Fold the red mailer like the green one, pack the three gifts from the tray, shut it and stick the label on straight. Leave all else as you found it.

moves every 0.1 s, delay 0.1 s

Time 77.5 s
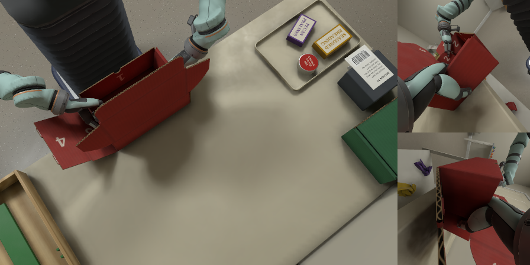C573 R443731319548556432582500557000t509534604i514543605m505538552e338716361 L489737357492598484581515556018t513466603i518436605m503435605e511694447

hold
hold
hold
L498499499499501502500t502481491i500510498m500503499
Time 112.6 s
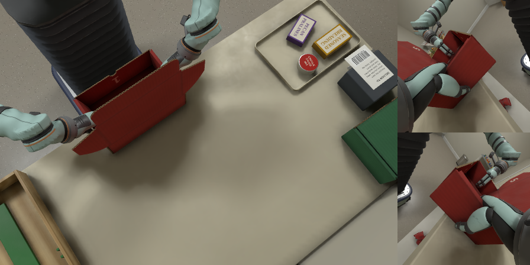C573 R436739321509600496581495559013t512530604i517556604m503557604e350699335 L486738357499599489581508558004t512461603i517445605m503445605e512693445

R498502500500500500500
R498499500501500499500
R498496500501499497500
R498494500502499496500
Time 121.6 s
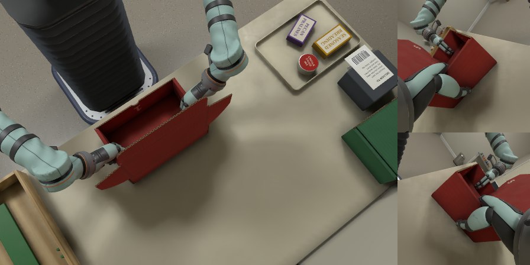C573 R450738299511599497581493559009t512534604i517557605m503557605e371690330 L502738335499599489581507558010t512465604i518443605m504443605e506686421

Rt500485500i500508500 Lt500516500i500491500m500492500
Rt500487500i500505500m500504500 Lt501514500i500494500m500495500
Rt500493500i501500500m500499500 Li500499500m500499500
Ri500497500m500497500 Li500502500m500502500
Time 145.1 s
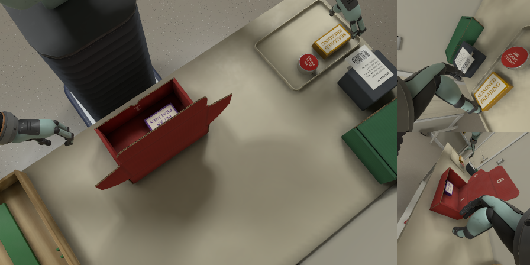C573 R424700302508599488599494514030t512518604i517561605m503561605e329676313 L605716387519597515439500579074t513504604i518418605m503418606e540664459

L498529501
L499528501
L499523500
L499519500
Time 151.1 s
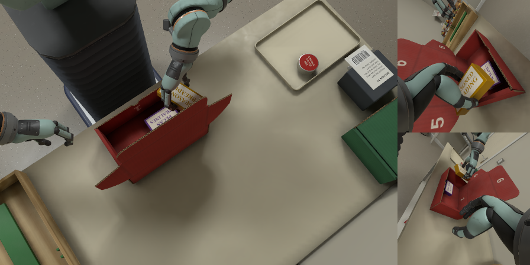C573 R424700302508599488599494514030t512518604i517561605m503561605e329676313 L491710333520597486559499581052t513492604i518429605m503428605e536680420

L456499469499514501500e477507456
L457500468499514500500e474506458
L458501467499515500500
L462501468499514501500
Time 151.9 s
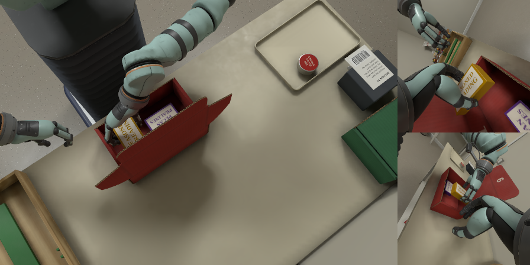C573 R424700302508599489599494514030t512518604i517561605m503561605e329676313 L462712311514597480582500557052t512493605i518429605m503428605e518682389

L501500501
L502511498
L503522497
L502526498
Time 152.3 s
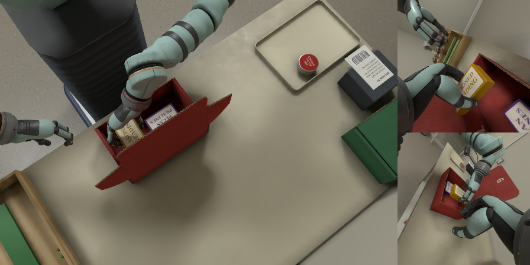C573 R424700302508599488599494514030t512518604i517561605m503561605e329676313 L463716310514597480582500557052t512493605i518429605m503428605e518683390

L502527500t501490499i499506500
L501527502
L500526502
L500521502
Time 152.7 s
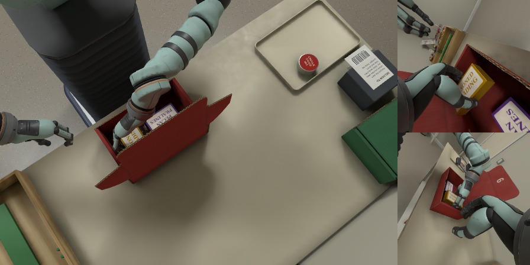C573 R424700302508599488599494514030t512518604i517561605m503561605e329676313 L463728310514597480582500557052t513492605i517429605m503428605e515689392

L500514502
L500511501
L501509501
L500504502
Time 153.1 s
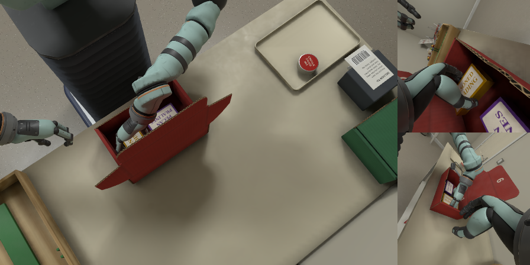C573 R424700302508599488599494514030t512518604i517561605m503561605e329676313 L463736310514597480582500557052t513492605i517429605m503428605e513693394

L500500502
hold
hold
L500498501
hold
L501498501
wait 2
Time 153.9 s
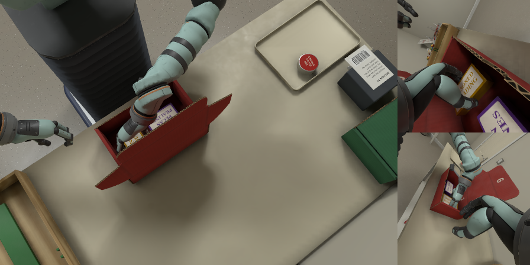C573 R424700302508599488599494514030t512518604i517561605m503561605e329676313 L463737310514597480582500557052t513492605i517429605m503428605e512694394

hold
L500499502t500495500i500503500m500502500
Lt499500500i500501500m500501500
Lt500501500i500499500m500499500
Lt500501500i500498500m500498500
Lt500502500i500497500m500497500
Lt500503500i500497500m500497500
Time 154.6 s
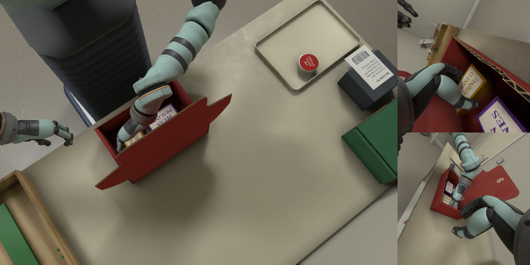C573 R424700302508599488599494514030t512518604i517561605m503561605e329676313 L463737310514597480582500557057t513495605i517426605m503426606e512694394

Lt500503500
L500498501
L500493501i500499500
L500483501
L500474502
L499468503
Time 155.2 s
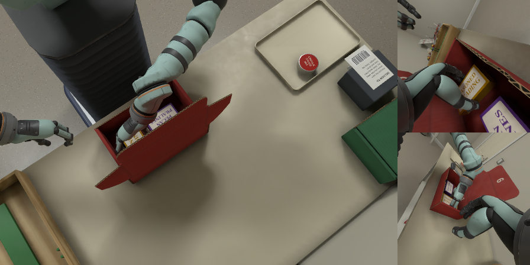C573 R424700302508599488599494514030t512518604i517561605m503561605e329676313 L463734310514597480582500557061t513497605i517424605m503424606e513692394

L499474503
L500487502e500497497
L500496501
hold
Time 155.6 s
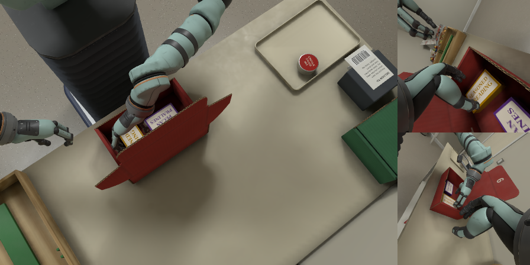C573 R424700302508599488599494514030t512518604i517561605m503561605e329676313 L463724310514597480582500557061t513498605i517424605m503424606e516688392

hold
L500482503t500506500i500494500m500494500
L501467507t500508500i500492500m500492500
L508470515
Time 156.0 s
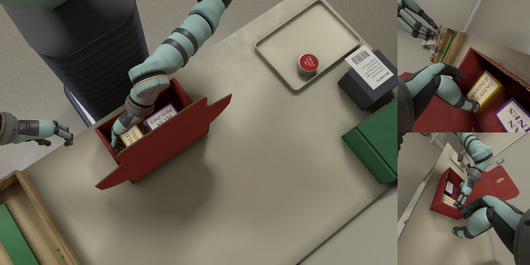C573 R424700302508599489599494514030t512518604i517561605m503561605e329676313 L463721310514597480582500557063t513499605i517423606m503423606e516687392

L518480522
L526486528
L532491532501499500500
L538495530501497500500
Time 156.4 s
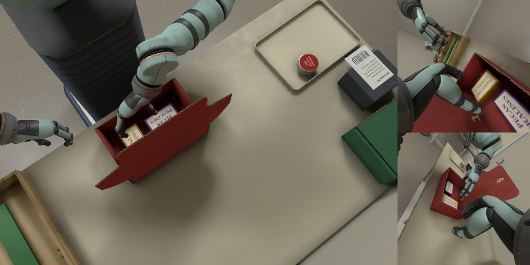C573 R424700302508599489599493514030t512518604i517561605m503561605e329676313 L470711319514597479582500557077t513506605i518416605m503416606e525682398

L543498524500494500500e519498536
L544499521500493500500e515498536
L544499521501493500500e514495535
L544498522501493500500
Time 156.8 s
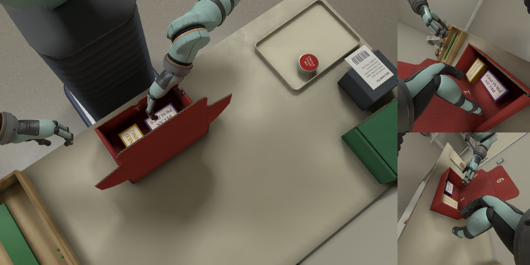C573 R424700302508599489599494514030t512518604i517561605m503561605e328676313 L488710329515597481577500563077t513506605i518416605m503416606e534681414

L544499522500492500500
L544499521500492500500
L544499521501493499500
L544498521500493499500
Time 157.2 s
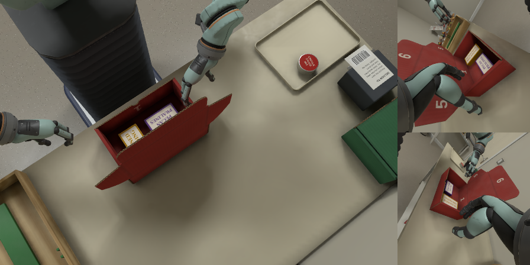C573 R424700302508599488599494514030t512518604i517561605m503561605e328676313 L508710338517597483570501572077t513506605i518416605m503416606e539677430

L544498521500492500500
L544499521500492500500
L544499520500493499500
L543498521500493499500e499494519
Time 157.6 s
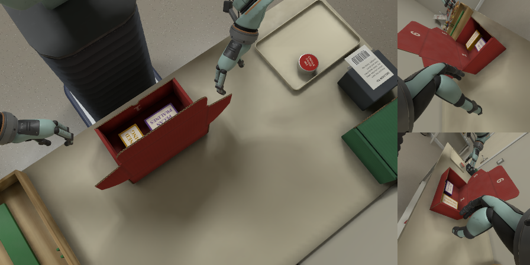C573 R424700302508599488599494514030t512518604i517561605m503561605e329676313 L528710347519597485561501579077t513506605i518416605m503416606e541672443

L543498521500492500500
L543499521501492500500
L543499521501493500500
L545499520500492499500
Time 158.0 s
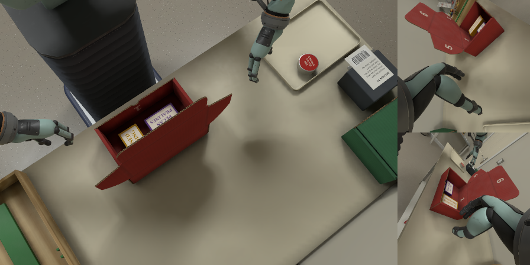C573 R424700302508599488599494514030t512518604i517561605m503561605e329676313 L548710355520597488552500586077t513506605i518416605m503416606e541669451

L545501520500492499500
L543504520500491499500
L541507518500491499500
L541511517500490499500
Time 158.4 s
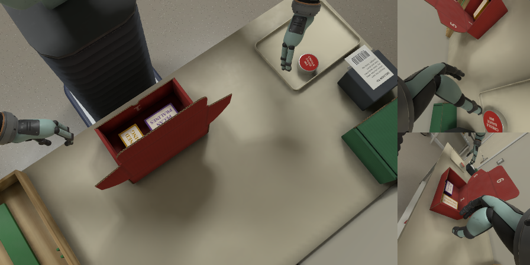C573 R424700302508599488599494514030t512518604i517561605m503561605e329676313 L568711364522597490541500591077t513506605i518416605m503416606e541667455

L538512515500490500500
L523507509
L506502503501498499500
L499499500
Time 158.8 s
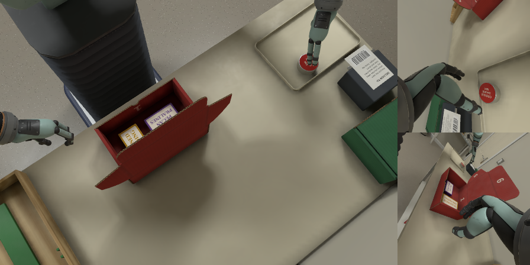C573 R425700302508599488599494514030t512518604i517561605m503561605e329676313 L584716370522597492529501596077t513506605i518416605m503416606e541669453

hold
hold
hold
hold
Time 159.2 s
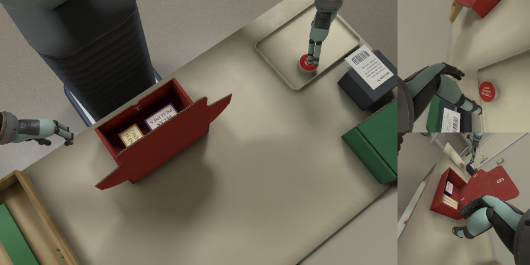C573 R424700302508599488599494514030t512518604i517561605m503561605e329676313 L584716370523597494529499596077t513506605i518416605m503416606e541669453

L498498499
hold
hold
hold
L499511502
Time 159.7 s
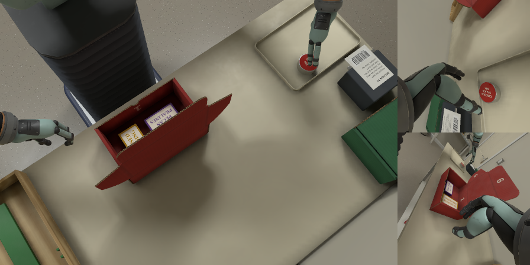C573 R424700302508599488599494514030t512518604i517561605m503561605e329676313 L584716369523597494529500596077t513506605i518416605m503416606e541669453

L500524502499500500500
L500528502
L500527501
L499523501
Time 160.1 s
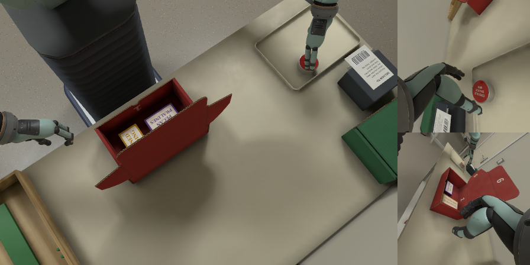C573 R424700302508599488599494514030t512518604i517561605m503561605e329676313 L584725370523597493529500596077t513506605i518416605m503416606e539674452

L499518501
L499515501
L499513500
L499507501
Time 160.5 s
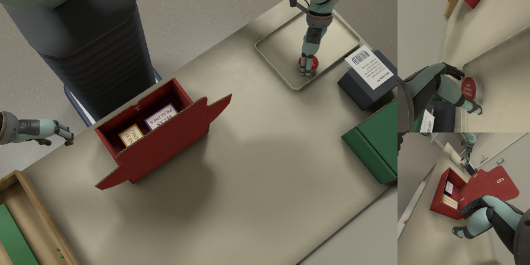C573 R424700302508599488599494514030t512518604i517561605m503561605e329676313 L584735370523597493529500596077t513506605i518416605m503416606e537679450

hold
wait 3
Lt500497500i500503500m500502500
Lt500495500i500505500m500504500
Lm500504500
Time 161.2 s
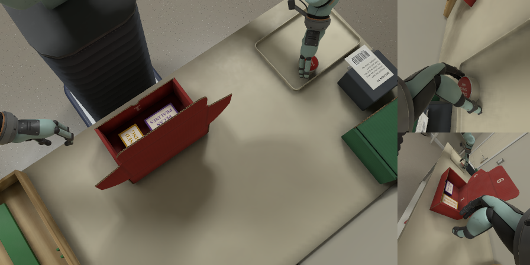C573 R424700302508599488599494514030t512518604i517561605m503561605e329676313 L584737370523597493529500596074t513504605i517418606m503417606e537680449

Lt500496500i500504500m500504500
Lt500496500i500504500m500505500
Lt500496500i500504500
Lt500496500i500504500m500505500
Lt500496500i500504500m500505500
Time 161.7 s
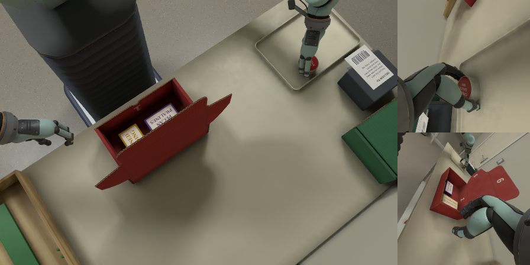C573 R424700302508599488599494514030t512518604i517561605m503561605e329676313 L584737370523597493529500596062t513498605i517424605m503423606e537680449

Lt500496500i500504500m500505500
Lt500496500i500504500m500505500
Lt500501500i500504500m500500499
Lt500501500i501500500m500500499
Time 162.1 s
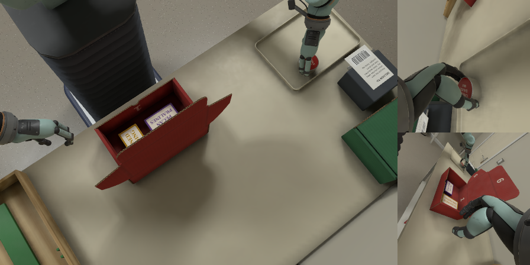C573 R424700302508599488599494514030t512518604i517561605m503561605e329676313 L584737370523597493529500596054t513495605i517428605m503428606e537680449

Lt500495500i500502500m500501500
Lt500489500i500504500m500503500
Li500505500m500504500
Lt500490500i500506500m500505500
Li500507500
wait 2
L499486500
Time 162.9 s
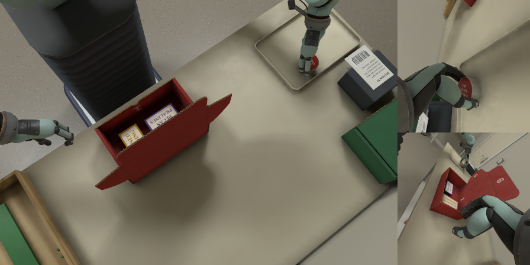C573 R424700302508599488599494514030t512518604i517561605m503561605e329676313 L584737370523597493529500596052t513494605i518430606m503429606e537680449

L499473501
L494468504
L487467507500502500500
L475466513500504500500
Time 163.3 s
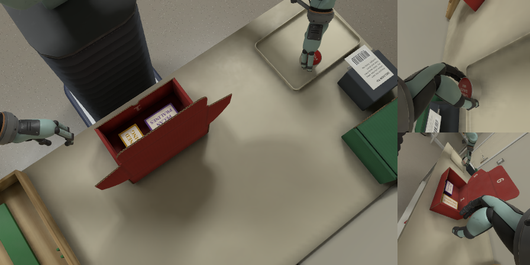C573 R425700302508599488599494514030t512518604i517561605m503561605e329676313 L583728370523597493529500596052t513494605i518430606m503429606e538676453

L464467518500506500500
L458470515500508501500
L457475507500508501500
L456483495500509501500
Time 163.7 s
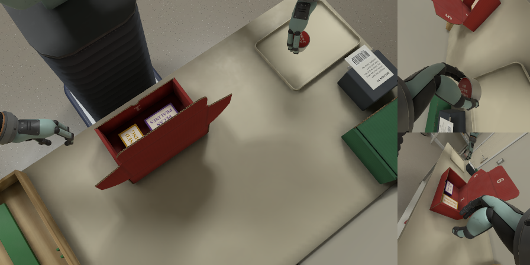C573 R424700302508599488599494514030t512518604i517561605m503561605e329676313 L569714376523597491536500593052t513494605i518430606m503429606e538665466

L454490485500510501500
L453495477500510501500
L453498471500509501500
L453499469499509501500
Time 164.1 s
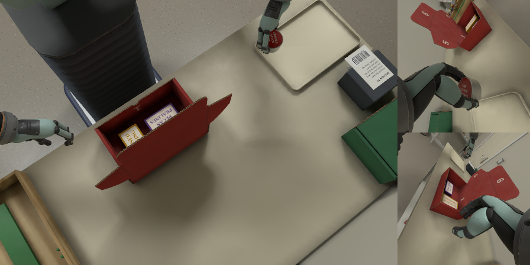C573 R424700302508599488599494514030t512518604i517561605m503561605e329676313 L549710371522597488549500587052t513494605i518430606m503429606e538662466

L452499470499510500500
L452499470500510500500
L452499470500510501500
L453499470499510501500
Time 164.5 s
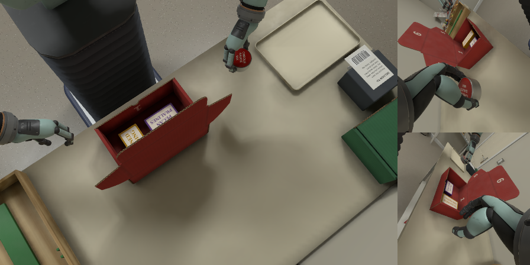C573 R424700302508599488599494514030t512518604i517561605m503561605e329676313 L528710358520597485561500579052t513494605i518430606m503429606e541669453

L453499470499510500500
L454499470500509500500
L455499468500509501500
L458500465499509501500
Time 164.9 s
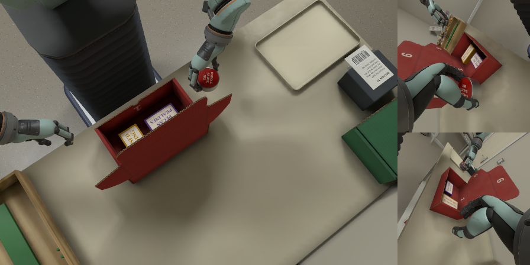C573 R424700302508599488599494514030t512518604i517561605m503561605e329676313 L508710344517597483572500570052t513494605i518430606m503429606e540676435

L461500462499508500500
L465501459499507500500e481510449
L470501460499506500500e479508453
L482500475
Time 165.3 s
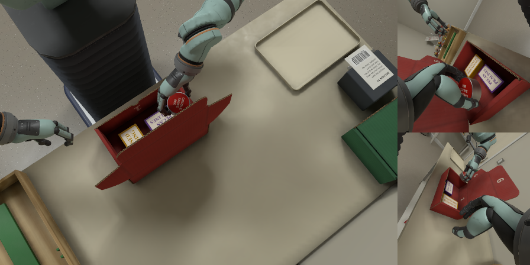C573 R424700302508599488599494514030t512518604i517561605m503561605e329676313 L490711327514597481580500560052t513494605i518430606m503429606e534680413

L494499493
hold
hold
hold
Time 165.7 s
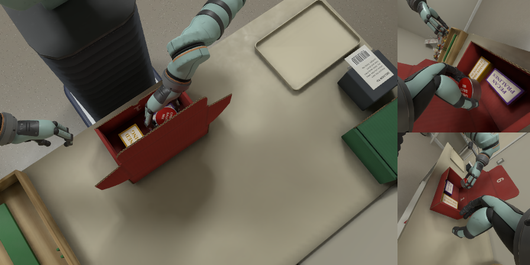C573 R424700302508599488599494514030t512518604i517561605m503561605e328676313 L485712320514597480582500558052t513494605i518430606m503429606e530681405

hold
L501499501
L502499502
hold
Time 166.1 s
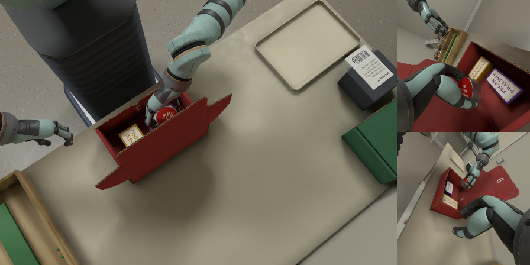C573 R424700302508599489599494514030t512518604i517561605m503561605e328676313 L485712320514597480582500558052t513494605i518430606m503429606e530681406

hold
hold
L500498501
L503504497
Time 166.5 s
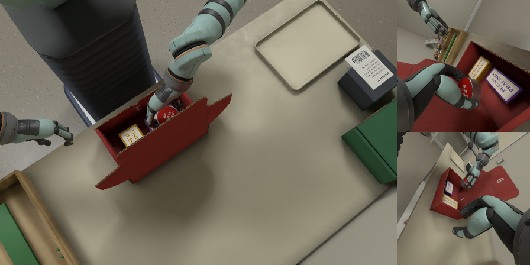C573 R424700302508599488599494514030t512518604i517561605m503561605e328676313 L485712321514597479582500558052t513494605i518430606m503429606e530681406

L508513490
L510520488
L508524490
L505527494500500500500t501490500i499505500m501504499
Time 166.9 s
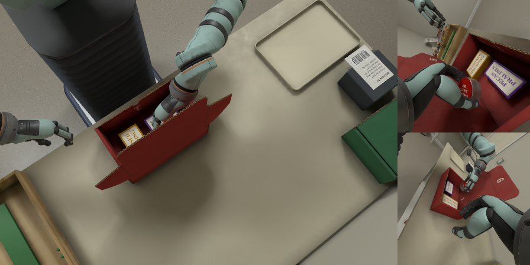C573 R424700302508599488599494514030t512518604i517561605m503561605e329676313 L489719316514597480582500558052t513494605i518430606m503429606e528683405

L502528499
L501526502
L500520502
L499515501
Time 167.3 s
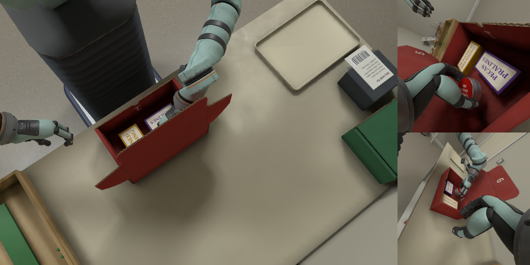C573 R424700302508599488599494514030t512518604i517561605m503561605e328676313 L490732315514597480582500558052t513494605i518430606m504429605e524689405

L500512501
L500508501
L500503501
hold
